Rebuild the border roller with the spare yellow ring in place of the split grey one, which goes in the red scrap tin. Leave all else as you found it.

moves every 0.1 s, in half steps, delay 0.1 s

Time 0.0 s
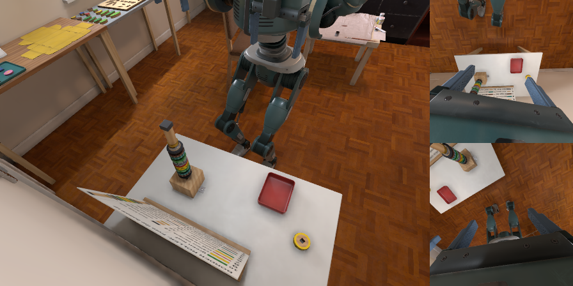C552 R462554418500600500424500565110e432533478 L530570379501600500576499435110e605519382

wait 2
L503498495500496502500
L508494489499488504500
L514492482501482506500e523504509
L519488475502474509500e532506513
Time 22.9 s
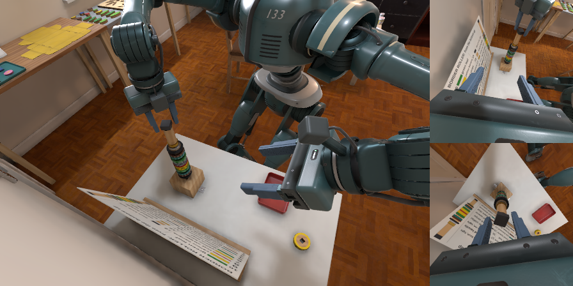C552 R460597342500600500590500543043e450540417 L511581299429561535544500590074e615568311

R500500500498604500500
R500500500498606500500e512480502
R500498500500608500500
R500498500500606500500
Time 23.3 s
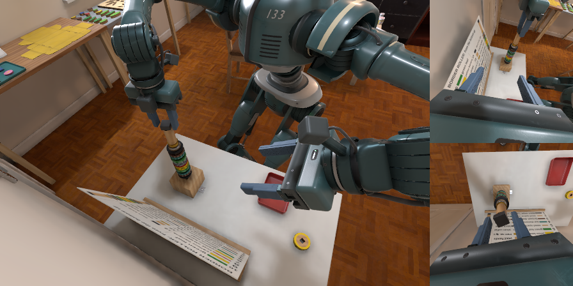C552 R460598342500600500594500467043e452537417 L511581299429561535544500590074e615568311

R500500500500606500500
R500500500500606500500
R500500500498606500500
R500500500500598500500
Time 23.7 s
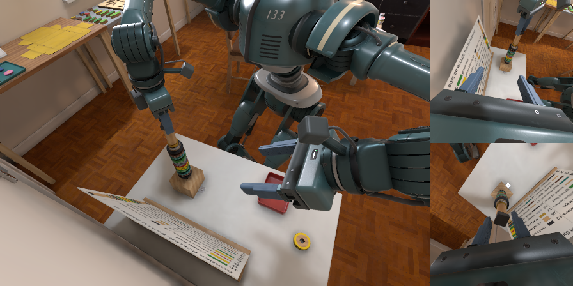C552 R460597342500600500543500410043e455533417 L511581299429561535544500590074e615568311

R500500500500562500500
R500500500500524500500
hold
hold
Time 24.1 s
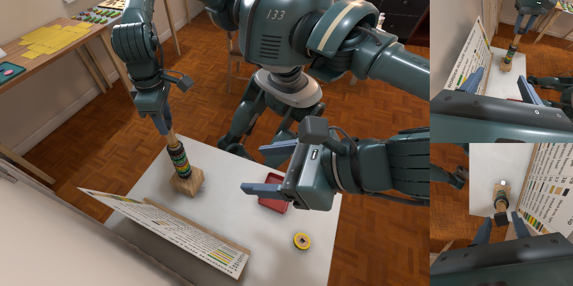C552 R460597342500600500497500400043e456531417 L511581299429561535544500590074e615568311

R500500500500498500473
Re506492499
hold
hold
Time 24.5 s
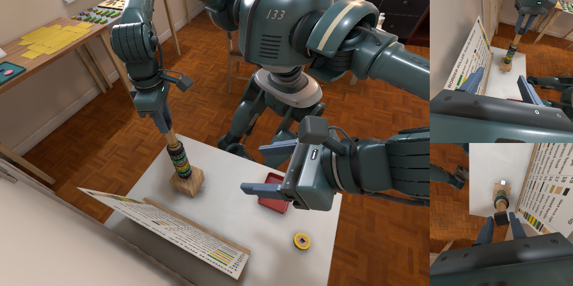C552 R460597342500600500498500400029e457531417 L511581299429561535544500590074e615568311

hold
hold
R502500500500494500500
R502500500500458500500
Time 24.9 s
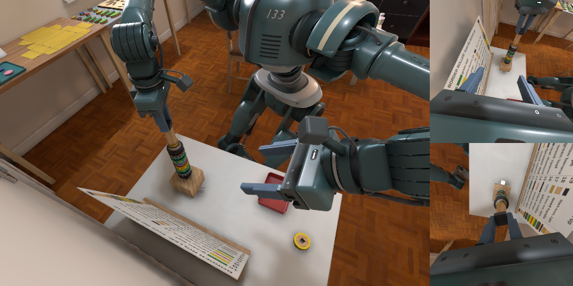C552 R460597342500600500498500400025e457530416 L511581299429561535544500590074e615568311

R500500500500418500500
R500500500500398500500
R500500500502394500500
R500500500502394500500
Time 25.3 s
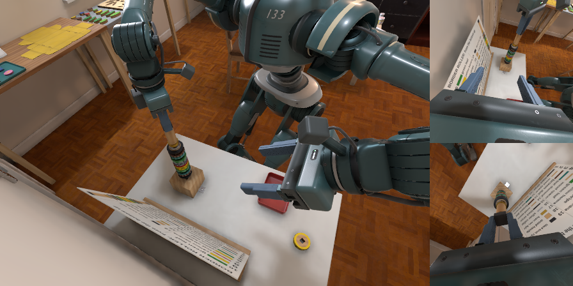C552 R460597342500600500554500416025e455533417 L511581299429561535544500590074e615568311

R500502502502394500500
R500502502500394500500
R500502502502394500500
R500502500502394500500
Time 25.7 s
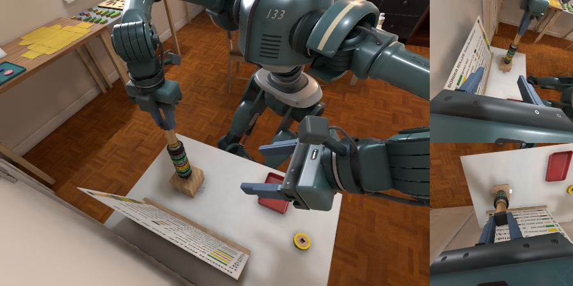C552 R460597342500600499598500480025e451537417 L511581299429561535544500590074e615568311

R500502500502396500500
R500502500502396500500e496510499
R500502502502394500500
R500502502502392500500
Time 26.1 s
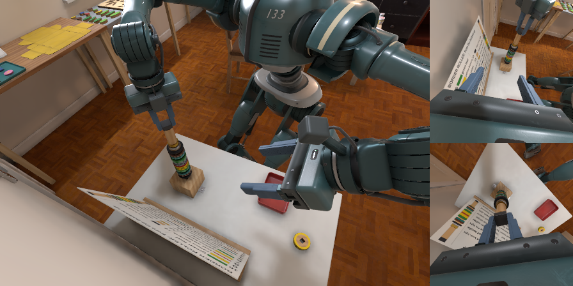C552 R460597342500600499584500554025e450540417 L511581299429561535544500590074e615568311

R500502500502394500500
R500502500502394500500
R500502500502394500500
R500502502500396500500
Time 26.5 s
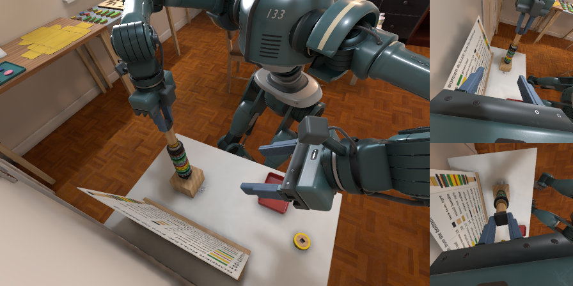C552 R460597342500600500521500598025e448543417 L511581299429561535544500590074e615568311

R498502502500394500500
R500502500502392500500
R500502500502392502500e500506498
R500502500500394502500
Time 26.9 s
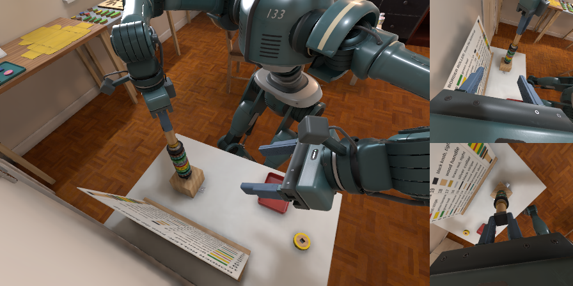C552 R460597342500600500446500584025e447547416 L511581299429561535544500590074e615568311

R498502500500396500500
R498502500502394500500
R500502500502402500500
R500502500500438500500
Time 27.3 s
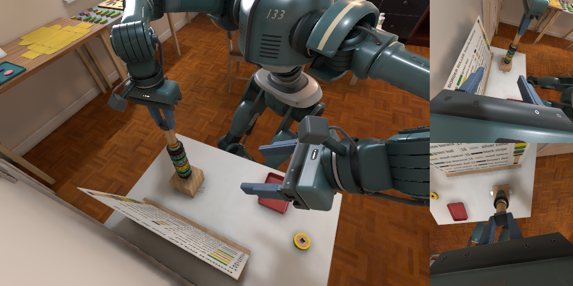C552 R460597342500600500403500523025e447548416 L511581299429561535544500590074e615568311

R500502500500476500500
hold
hold
R500502500500500500518
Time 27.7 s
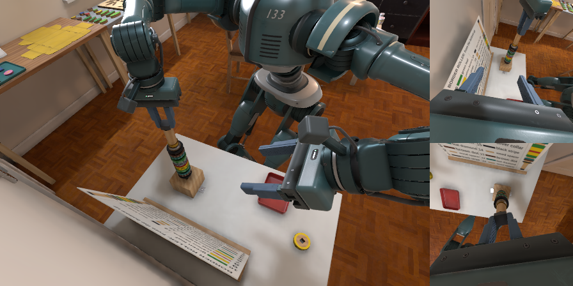C552 R460597342500600500400500504025e446549416 L511581299429561535544500590074e615568311

hold
hold
hold
R500498500500524500500
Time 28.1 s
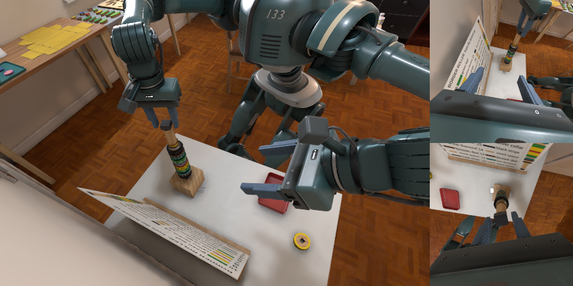C552 R460597342500600500400500504043e446549416 L511581299429561535544500590074e615568311

R500498500500566500500
R500500500500594502500
R500500500500606502500e506482499
R500500498500606500500
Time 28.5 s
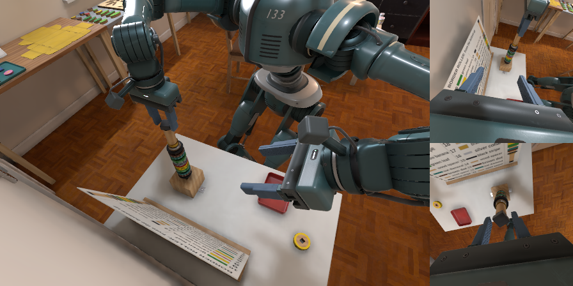C552 R460597342500600500415500552043e447548416 L511581299429561535544500590074e615568311

R500500500498604500500
R500500500498606500500
R500498500500606500500
R500500500500606500500
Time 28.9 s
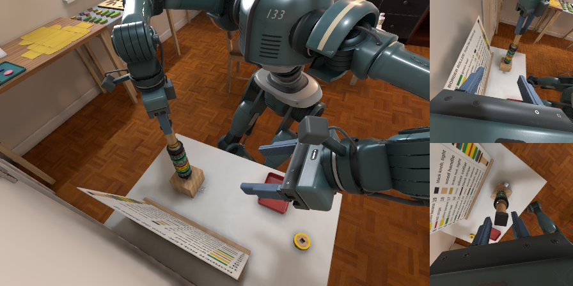C552 R460597342500600500476500597043e447545416 L511581299429561535544500590074e615568311

R500500500498606500500
R500500500498606500500e505482503
R500500500500606500500
R500500500500606500500
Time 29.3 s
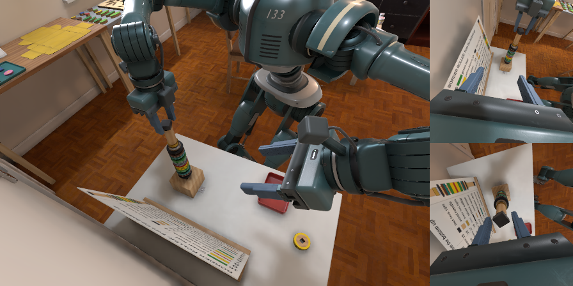C552 R460597342500600500551500586043e448543417 L511581299429561535544500590074e615568311

R500498500500606500500
R500500500500606500500
R500500500498606500500
R500500500498606500500e510478502
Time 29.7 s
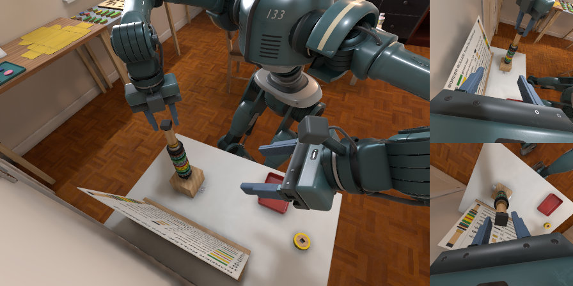C552 R460597342500600500597500524043e450540417 L511581299429561535544500590074e615568311

R500500500500606500500
R500498500500606500500
R500500500500606500500
R500500500500604500500
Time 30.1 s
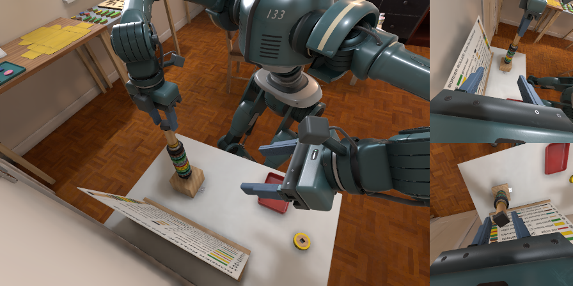C552 R460597342500600500586500448043e452536417 L511581299429561535544500590074e615568311

R500500500500606500500
R500498500500608500500
R500500500500606500500
R500500500500582500500e517482497
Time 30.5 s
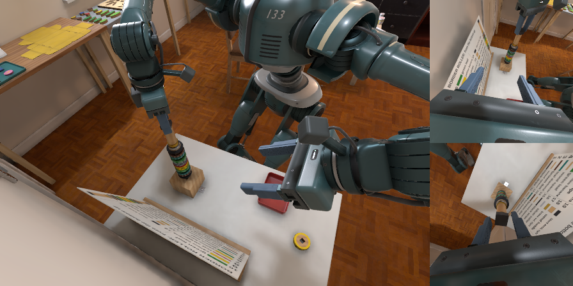C552 R460597342500600500523500403043e455533417 L511581299429561535544500590074e615568311

R500500500500540500500
hold
hold
R500500500500498500473
hold
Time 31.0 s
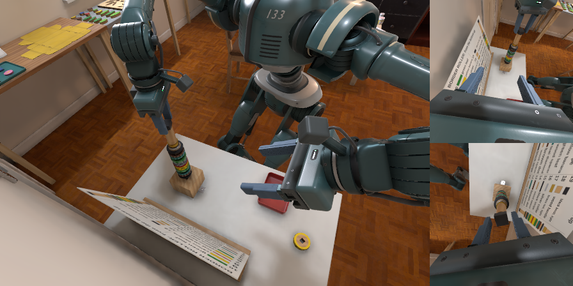C552 R460597342500600500496500400043e457530417 L511581299429561535544500590074e615568311

hold
hold
hold
hold
hold
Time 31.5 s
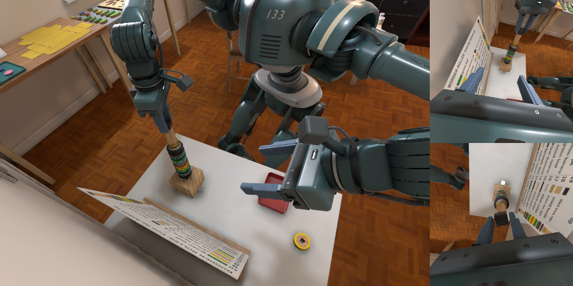C552 R460597342500600500497500400029e457531417 L511581299429561535544500590074e615568311

hold
R500500500500494500500
R500500500500458500500
R500500500500418500500
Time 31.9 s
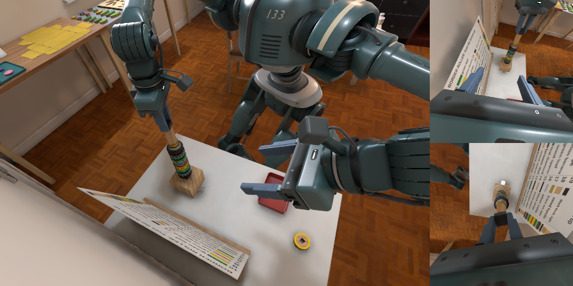C552 R460597342500600500498500400025e457531417 L511581299429561535544500590074e615568311

R500500500500398500500
R500500500500394500500
R500500500500394500500
R500500500500394500500
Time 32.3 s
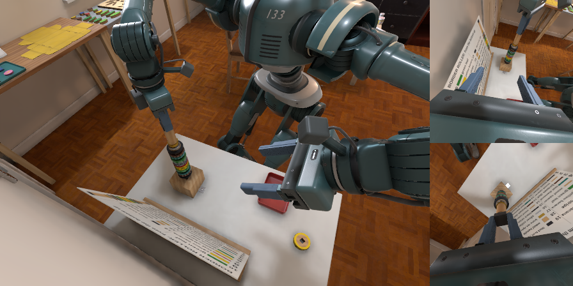C552 R460597342500600500561500421025e454534417 L511581299429561535544500590074e615568311

R500500500500394500500
R500500500500394500500
R500500500500396500500e494510499
R500500500500394500500
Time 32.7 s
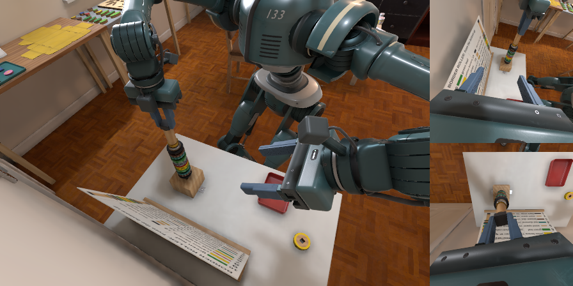C552 R460597342500600500599500488025e451538417 L511581299429561535544500590074e615568311

R500500500500394500500
R500500502502394500500
R500500500502394500500
R500500500500392500500
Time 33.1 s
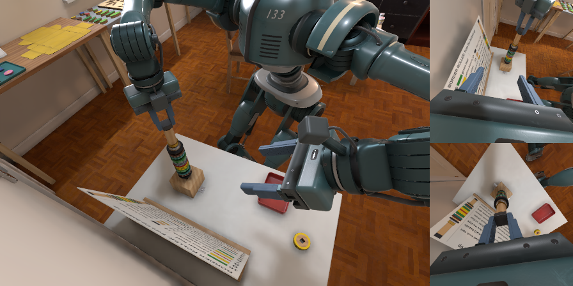C552 R460597342500600500580500561025e449541417 L511581299429561535544500590074e615568311

R500500502500394500500
R502500500502394500500
R502500500502394500500
R500500500500394500500e498506500
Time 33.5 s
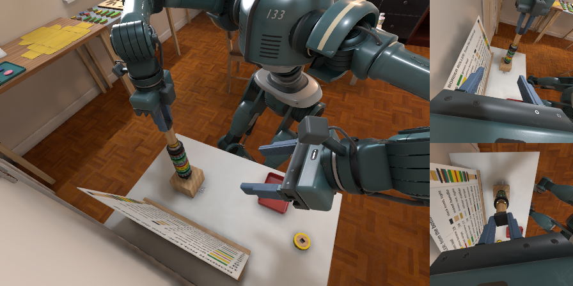C552 R460597342500600500513500599025e448545416 L511581299429561535544500590074e615568311

R500502502500394500500
R500502500502394500500
R500500500502394500500
R500500500500394500500
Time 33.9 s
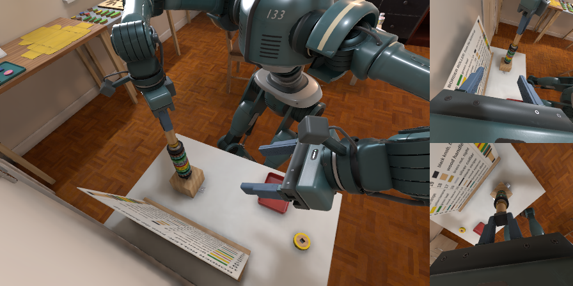C552 R460597342500600500439500579025e447547416 L511581299429561535544500590074e615568311

R500500502500392500500
R500500500500402500500
R500502500500436502500
hold
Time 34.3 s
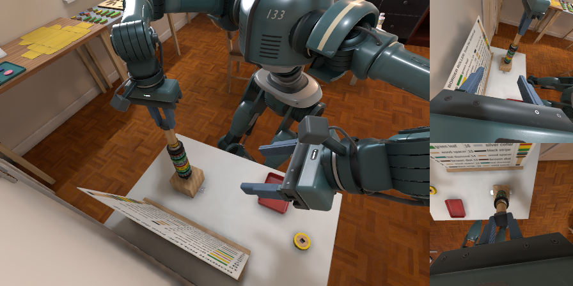C552 R460597342500600499401501515025e446549416 L511581299429561535544500590074e615568311

hold
hold
R500502500502500500518
hold
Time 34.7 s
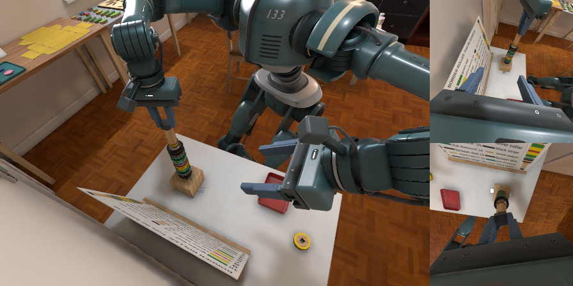C552 R460597342500600499400500505025e446549416 L511581299429561535544500590074e615568311

hold
hold
R500498500498524502500
R500498500498566500500
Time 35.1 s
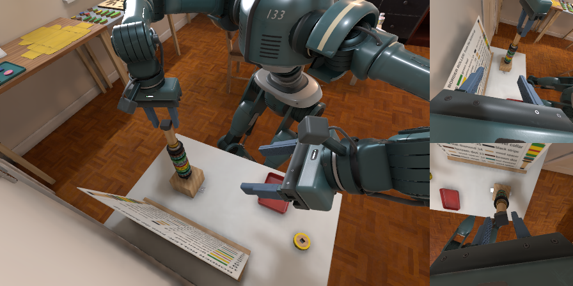C552 R460597342500600500400500505043e447549416 L511581299429561535544500590074e615568311

R498500500500596500500e504486501
R498500500500604500500
R500498498500604500500
R500500500500606500500
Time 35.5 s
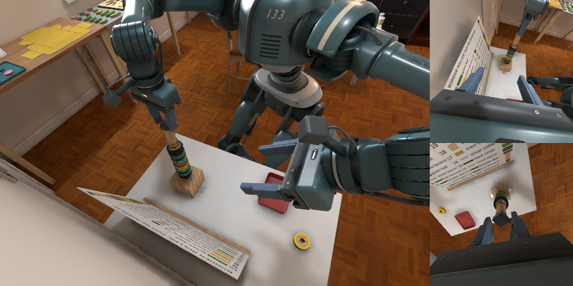C552 R460597342500600500421500561043e447547416 L511581299429561535544500590074e615568311

R500500500500606500500
R500500500498606500500
R500500500498606502500e505482503
R500500500500606500500
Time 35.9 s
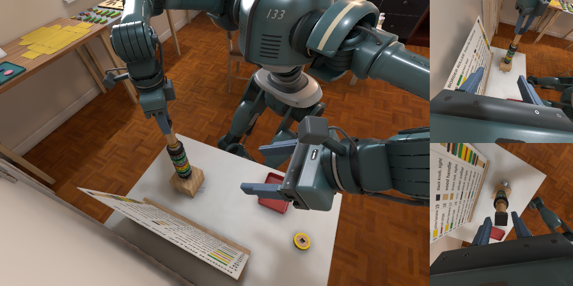C552 R460597342500600500487500599043e448545416 L511581299429561535544500590074e615568311

R502500500500606500500
R500500500500606500500
R500500500500606500500
R500498500498606500500
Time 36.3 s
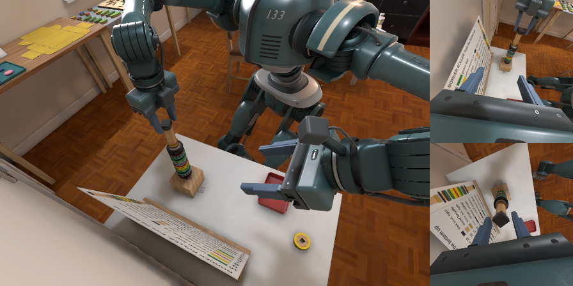C552 R460597342500600500561500579043e449542417 L511581299429561535544500590074e615568311

R500500500498606500500
R500500500500606500500e510480500
R500500498500606500500
R500498500500606502500
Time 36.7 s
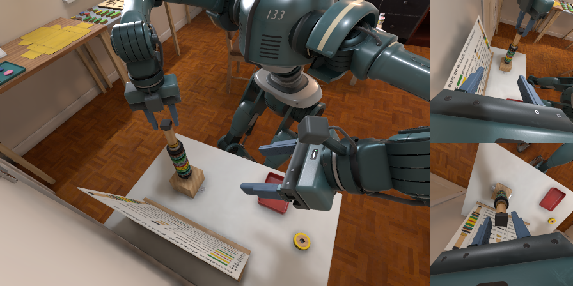C552 R460597342500600500599500513043e450539417 L511581299429561535544500590074e615568311

R500500500500606500500
R500500500500608500500
R500500500500606500500
R500498500500606500500e516478501
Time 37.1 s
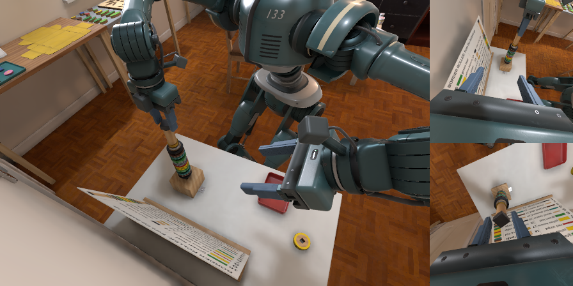C552 R460597342500600500579500439043e452536417 L511581299429561535544500590074e615568311

R500500500500606500500
R500500500500606502500
R500500500500584500500
R500500500498540500500
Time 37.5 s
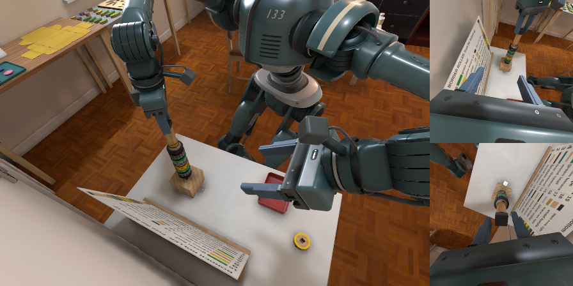C552 R460597342500600500513500401043e456532416 L511581299429561535544500590074e615568311

R500500500500510500500
hold
R500500500
R500500500500500500473
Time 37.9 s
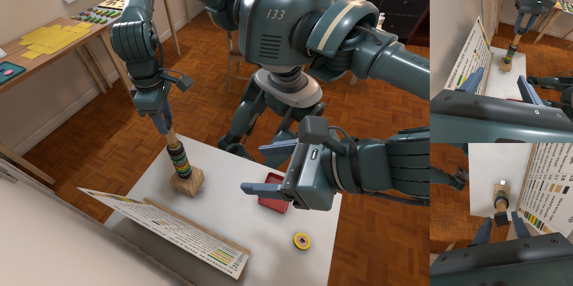C552 R460597342500600500495500400043e456531416 L511581299429561535544500590074e615568311

hold
hold
hold
hold
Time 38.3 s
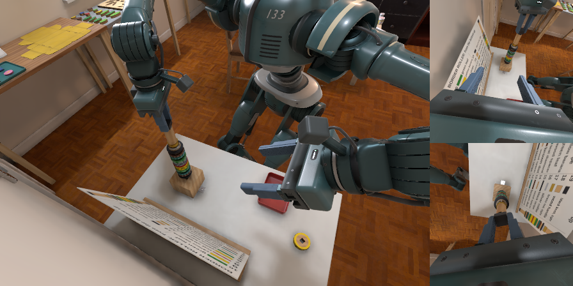C552 R460597342500600500495500400026e456531416 L511581299429561535544500590074e615568311

hold
R500500502500476500500
R500500500500434500500
R500500500500404500500
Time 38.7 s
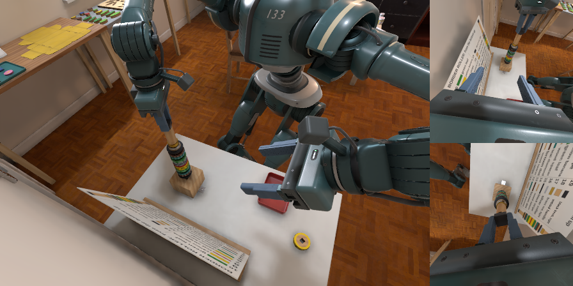C552 R460597342500600500508500400025e456531417 L511581299429561535544500590074e615568311

R498500500500394500500
R500502500500392500500
R500502500500394500500
R500502500500392500500e492512500
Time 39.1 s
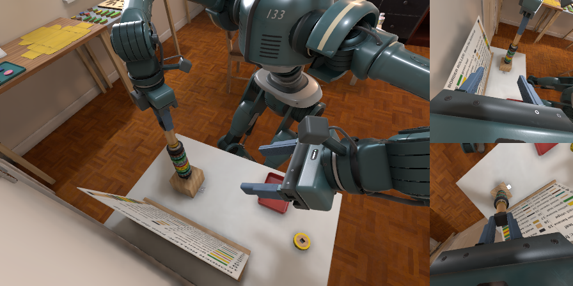C552 R460597342500600500575500434025e453535417 L511581299429561535544500590074e615568311

R500502500500392500500
R500502500502392500500
R500502500502394500500
R500502500500394500500
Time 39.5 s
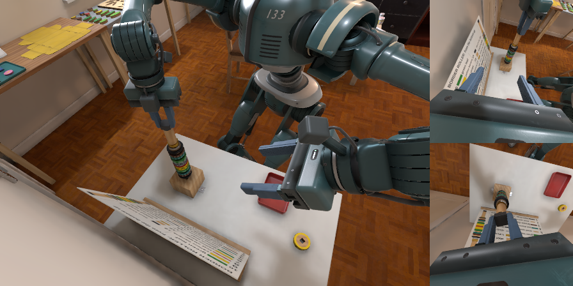C552 R460597342500600500600500508025e451538417 L511581299429561535544500590074e615568311

R500502502502394500500
R500502500502392500500
R500502500502392500500
R500502500502394500500
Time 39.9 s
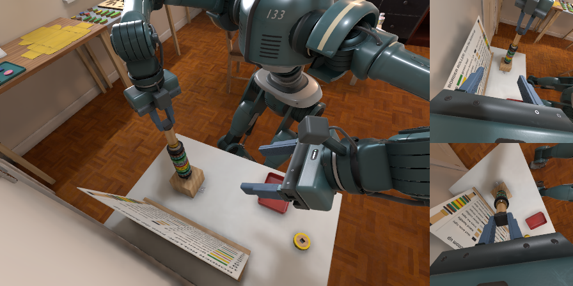C552 R460597342500600500564500577025e449542417 L511581299429561535544500590074e615568311

R500502502502394500500e498506500
R500502502502394500500
R500502500502392500500
R500502500502392500500
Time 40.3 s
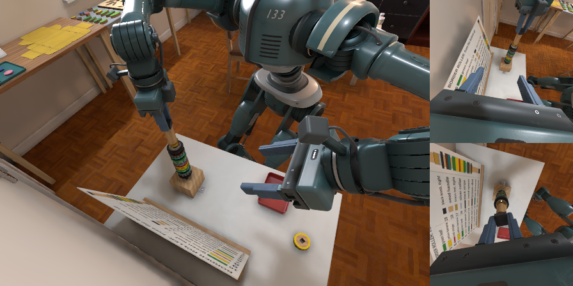C552 R460597342500600500492501600025e448544417 L511581299429561535544500590074e615568311

R500502500502392500500
R500502502500394500500
R500502502500392500500
R500502500502392500500
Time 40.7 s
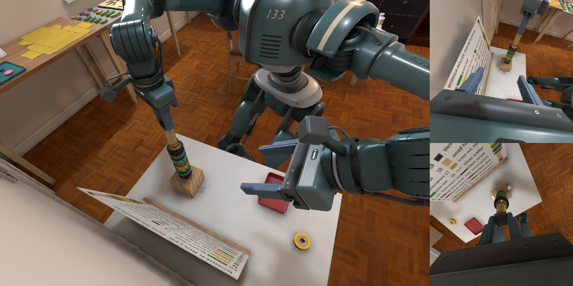C552 R460597342500600499423501564025e447547416 L511581299429561535544500590074e615568311

R500502500502392502500
R500502500502418502500
R500502500500458500500
hold
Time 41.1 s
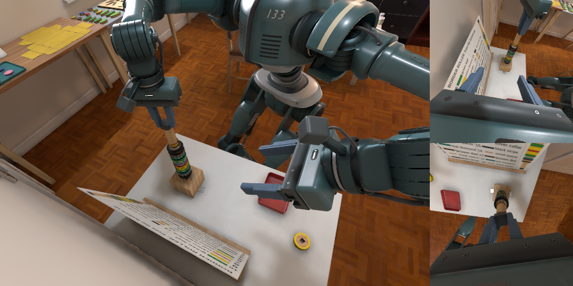C552 R460596342500600500400500503025e446549416 L511581299429561535544500590074e615568311

hold
R500502500500500500518
hold
hold
